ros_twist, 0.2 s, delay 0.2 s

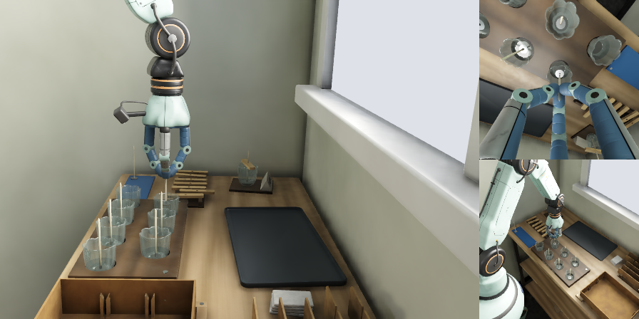R 395 90 111, -1 0 -100, 0 100 0, 0, tips 0 -7 146, 7 4 146, -6 4 146. Base. Camera 475 -847 390, 6 96 -26, 100 -5 4

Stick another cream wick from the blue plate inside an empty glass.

twist: {linear: {x: 0.000, y: 0.001, z: -0.045}, angular: {x: 0.00, y: 0.00, z: 0.00}}
gripper: {position: 0.000}
thumb: {thumb_x: 0.000, thumb_y: 0.000, thumb_z: 0.000}
index: {index_x: 0.000, index_y: 0.000, index_z: 0.000}
middle: {middle_x: 0.000, middle_y: 0.000, middle_z: 0.000}
cmd_vel: {linear: {x: 0.000, y: 0.000}, angular: {z: 0.00}}
